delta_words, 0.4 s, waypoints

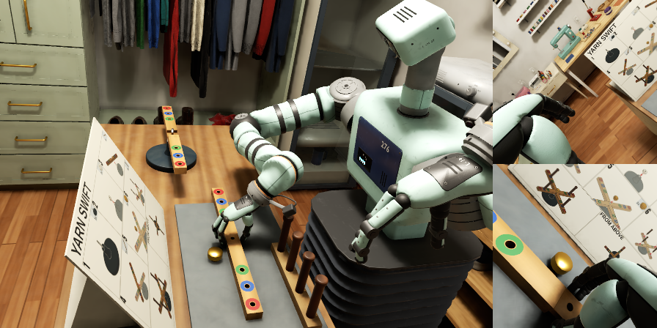R 45 596 681, 0 100 0, -97 0 -24, 36, tips 13 15 105, 18 63 106, 3 63 105. L 199 255 308, 0 100 0, 97 0 24, 81, tips 13 10 103, 18 -89 104, 3 -90 105. Base. Camera 626, 6 50 87, 99 -13 0

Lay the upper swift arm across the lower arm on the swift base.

R right 0 close 21t500506499i500494500m500493500 L right 0 B500500500
